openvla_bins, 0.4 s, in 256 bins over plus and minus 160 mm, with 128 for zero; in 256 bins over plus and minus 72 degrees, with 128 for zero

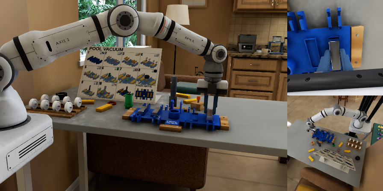R 261 59 1008, -2 97 24, 97 8 -24, 22. Base. Camera 1169, 2 -97 -24

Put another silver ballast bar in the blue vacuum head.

127 134 130 128 128 128 22 128 128 128
